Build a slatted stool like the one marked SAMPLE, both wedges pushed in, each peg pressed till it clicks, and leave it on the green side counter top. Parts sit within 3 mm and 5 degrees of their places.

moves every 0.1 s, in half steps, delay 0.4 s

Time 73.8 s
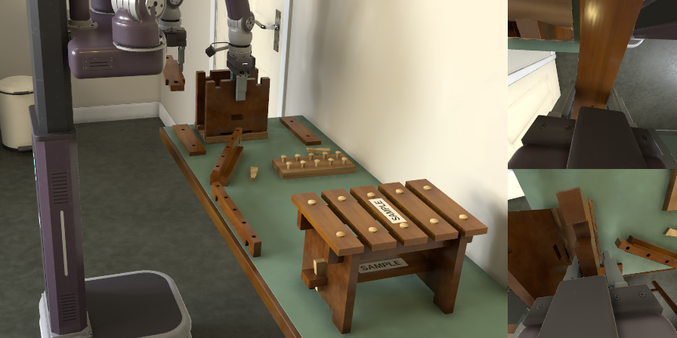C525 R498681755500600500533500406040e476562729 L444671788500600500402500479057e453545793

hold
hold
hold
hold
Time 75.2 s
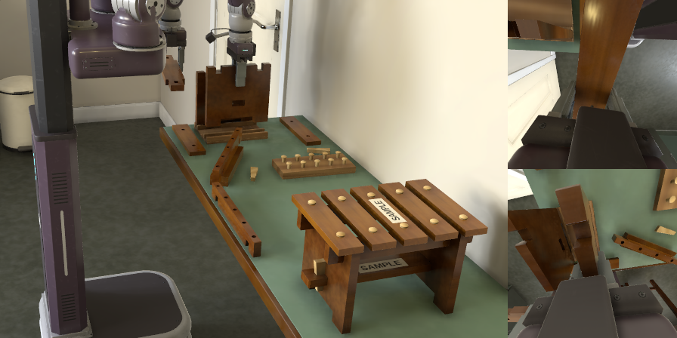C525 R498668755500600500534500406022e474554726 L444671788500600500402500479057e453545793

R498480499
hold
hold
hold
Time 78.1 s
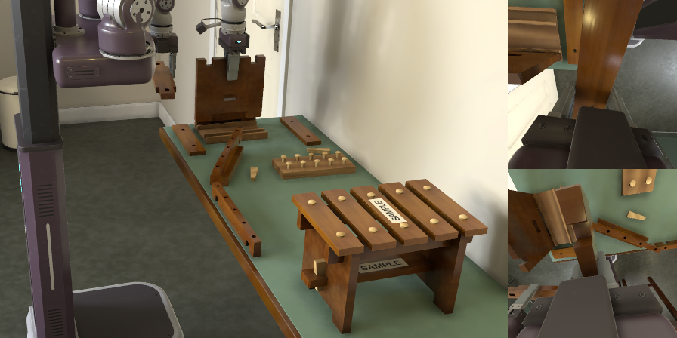C525 R492657725498600505534505406022e466540695 L439671769500600500402500479057e449545774

R488508395507500503500 L570510420499492497500
R489508410506500502500 L563510427499492497500
R490506430506500502500 L554508441498492499500
R493502450e491510462 L538504461e508504478
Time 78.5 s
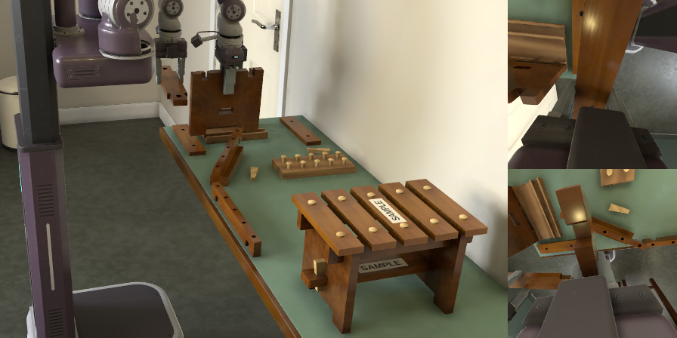C525 R489659702496599512533513406022e468537681 L448673759499600501403500474057e454546760

R493500467501500503500 L527502474498498499500e511506476
R495498485 L517500477501498498500
L509500476
L506498477
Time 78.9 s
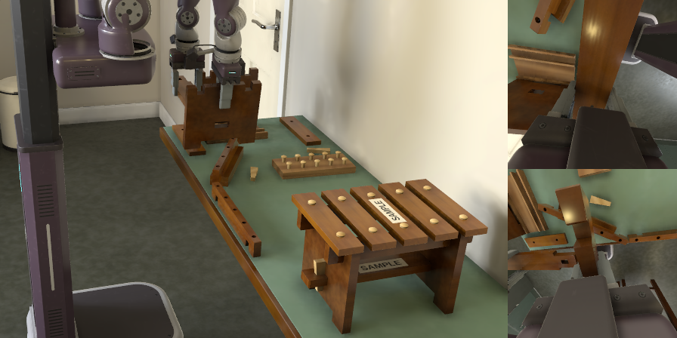C525 R487661682494598518533519408022e466539667 L462675743500600501405500468057e459548743

L508496479
L505496487
hold
L500496500
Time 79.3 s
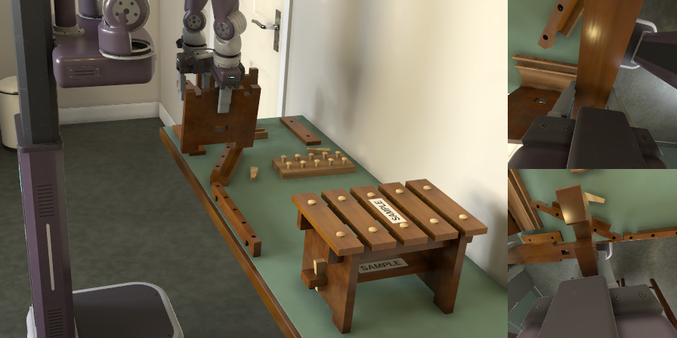C525 R487662678493598519532520408022e466540664 L466676737500600501406500467057e460549737

hold
hold
hold
hold
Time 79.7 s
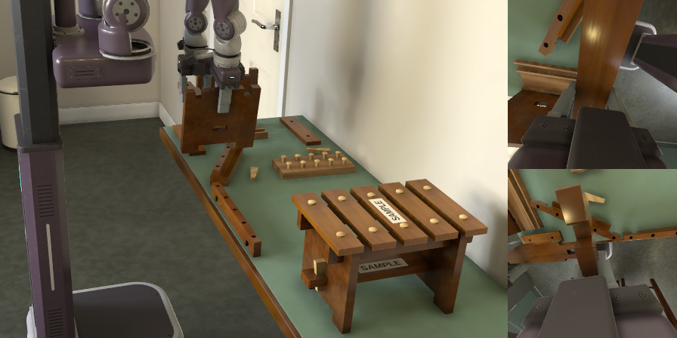C525 R487662678493598519533520408022e466540664 L467676734500600501406500467057e461549735

hold
L500496500
R496496500
hold
R497496501
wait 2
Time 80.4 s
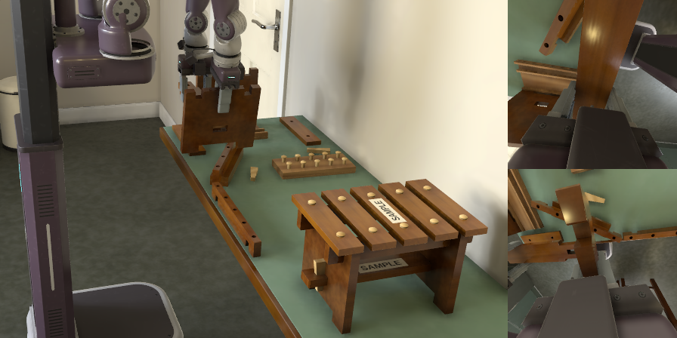C525 R487662678493598519533520408022e466540663 L467676734500600501406500467057e461549735

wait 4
R495496502
R492496505502502501500
R489496507
R490496509
R492494510
R495492507
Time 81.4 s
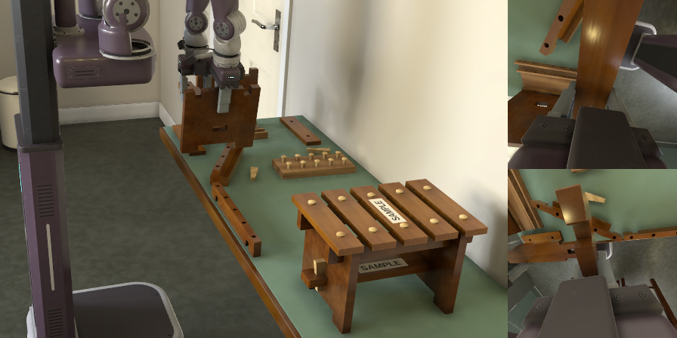C525 R486662678493598519532520408022e466540664 L467676733500600501406500467057e461549734

R496490505
R496490505498500499500
R495492507494500498500
R493494508494500498500
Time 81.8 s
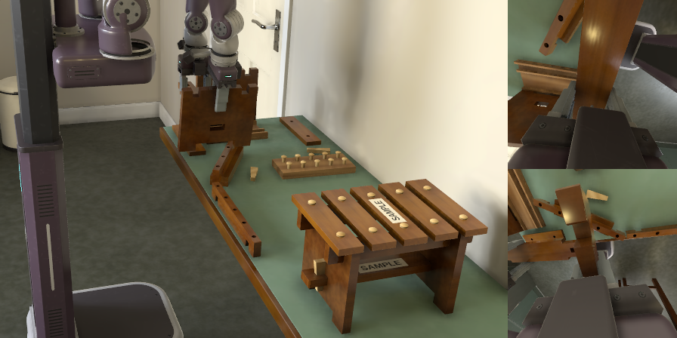C525 R485661680493598520532521407022e465540664 L467676734500600501406500467057e461549734

R495494509494500498500
R493494508493500497500
R495494509492500499500
R495496509492498499500
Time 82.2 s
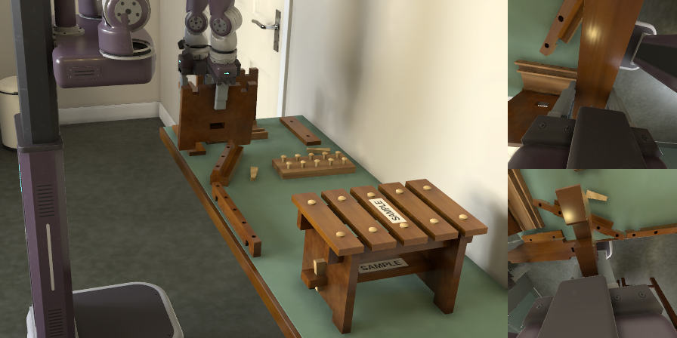C525 R484660681494598516532517407022e464538666 L468676733500600500406500467057e461549735

R495496509491500497500
R493496508491500497500
R493496508491500497500
R493496508491500497500e519492535 Le496498500
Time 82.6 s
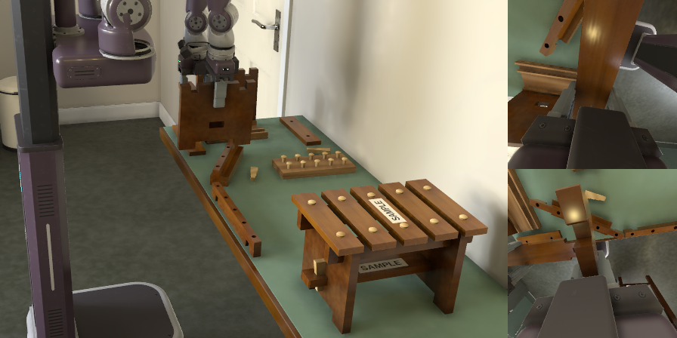C525 R484660683496599510532511406022e465537670 L467676733500600500405500467057e460549735

R495496509493500497500
Re505500515
hold
hold
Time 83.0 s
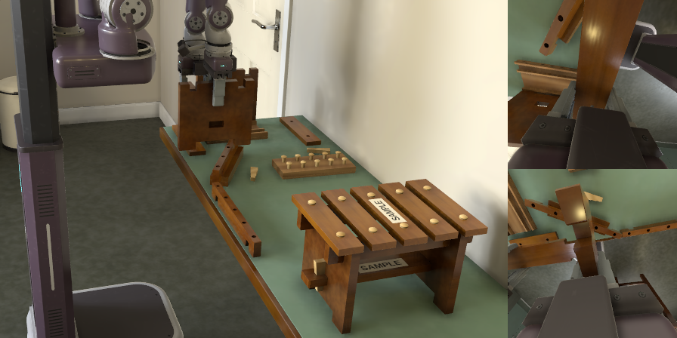C525 R483660684499600503532503405022e468535675 L467676734500600501406500467057e461549734

hold
L503496486
L509496476
L511496470497500501500
